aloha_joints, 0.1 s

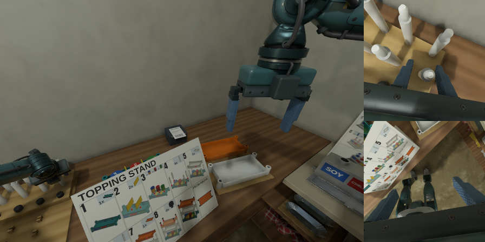R joints 132 41 -102 105 -55 98 -117, 383 -163 1264, 0 0 -100, 0 -100 0, 110. L joints 76 67 -106 79 50 -46 78, 534 547 897, 43 38 -82, 65 -76 -1, 44. Torso joints 480. Base. Camera 119 1 1432, 86 1 -51, 1 -100 0
[1.322, 1.162, -1.848, 1.371, 0.867, -0.804, 1.364, 0.40, 2.312, 0.719, -1.780, 1.834, -0.964, 1.712, -2.042, 1.00, 0.480, 0.000, 0.000, 0.000]

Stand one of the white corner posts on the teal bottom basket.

[1.317, 1.153, -1.846, 1.355, 0.871, -0.797, 1.360, 0.31, 2.312, 0.719, -1.780, 1.833, -0.964, 1.712, -2.043, 1.00, 0.480, 0.000, 0.000, 0.000]
